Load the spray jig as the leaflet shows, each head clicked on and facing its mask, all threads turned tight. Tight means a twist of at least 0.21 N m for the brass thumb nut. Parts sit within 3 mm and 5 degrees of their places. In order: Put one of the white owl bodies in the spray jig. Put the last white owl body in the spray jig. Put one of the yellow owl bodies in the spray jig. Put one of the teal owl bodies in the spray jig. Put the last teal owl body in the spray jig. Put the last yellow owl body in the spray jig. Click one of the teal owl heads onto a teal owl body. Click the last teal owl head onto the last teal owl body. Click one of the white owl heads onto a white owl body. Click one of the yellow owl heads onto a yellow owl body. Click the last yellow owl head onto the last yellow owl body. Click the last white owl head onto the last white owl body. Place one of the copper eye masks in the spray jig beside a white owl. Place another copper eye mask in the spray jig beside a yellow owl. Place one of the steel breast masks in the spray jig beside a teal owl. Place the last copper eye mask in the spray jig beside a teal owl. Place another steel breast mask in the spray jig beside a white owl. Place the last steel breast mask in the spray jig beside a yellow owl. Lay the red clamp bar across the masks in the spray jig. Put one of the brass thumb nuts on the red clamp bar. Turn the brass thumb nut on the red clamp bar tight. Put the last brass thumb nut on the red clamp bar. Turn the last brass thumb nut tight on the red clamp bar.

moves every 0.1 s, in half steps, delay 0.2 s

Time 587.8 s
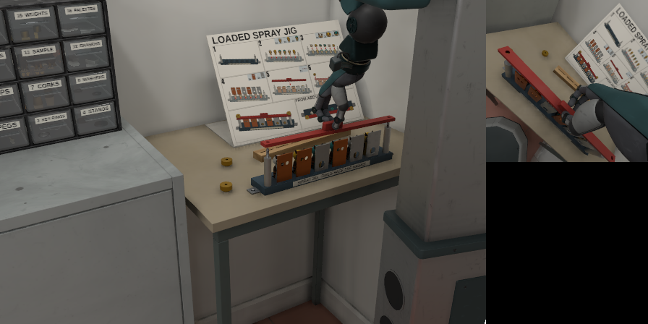C525 R550607526517596478451528583007t519556615i523577603m505579608e543467547

R500512500
R500510500
R500506500
hold
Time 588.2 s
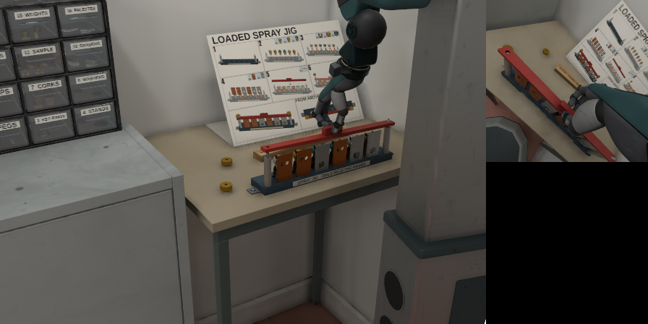C525 R550609526517596478451528583007t519556615i523577603m505579608e542470547

hold
hold
R500506500
R500512500
R500510500
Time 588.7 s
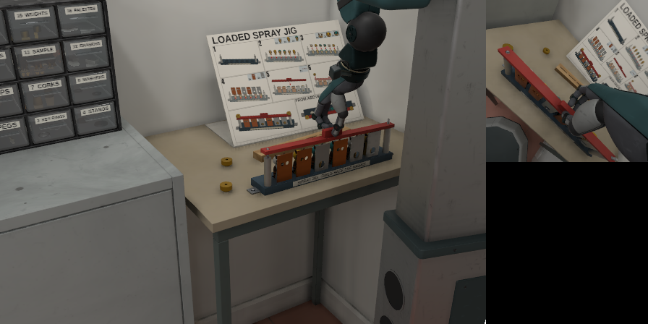C525 R550610526517596478451528583007t519556615i523577603m505579608e542471547

hold
R500500500
hold
hold
hold
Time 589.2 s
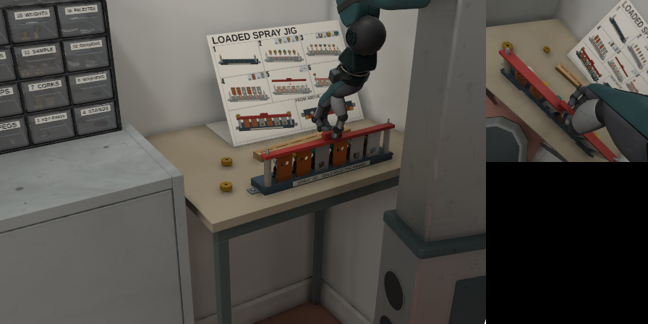C525 R550612526517596478451527583007t519556615i523578603m504578608e542472548

Rt497482508i500499500m500499500
Ri500499500m500499500
Rt497482507i500501500m500501500
Rt498488504i500501500m500501500
Rt499497501
Rt500502501
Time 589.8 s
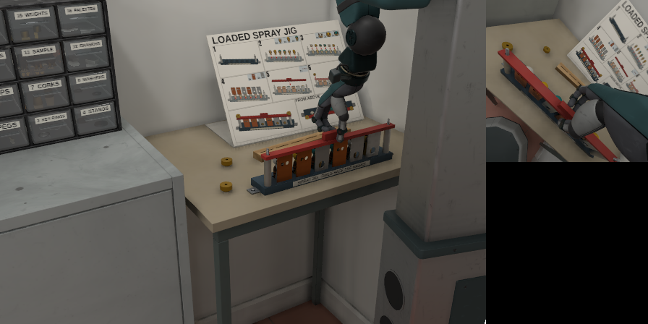C525 R550612526517596478451527583024t516539623i523577603m504578608e542472548

Rt500504500
hold
hold
R498492504
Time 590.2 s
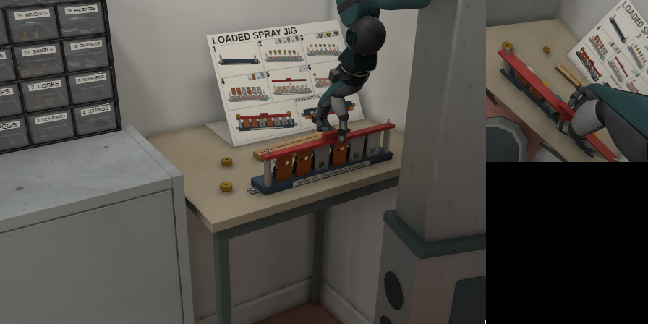C525 R550612526517596478451527583024t516539624i523578603m504579608e542472548

R495480506500498500500
R488474503502494501500
R477472497504490502500
R458480490505484504500
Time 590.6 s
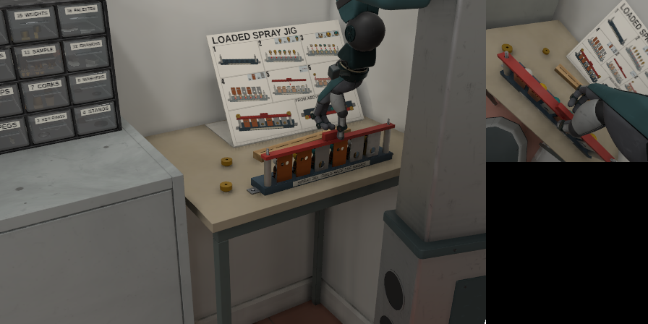C525 R548609527517596479450527582023t515540624i523578603m504579608e542469547

R444488484505478504500
R447500485505480504500
R463508490503486503500
R481508494
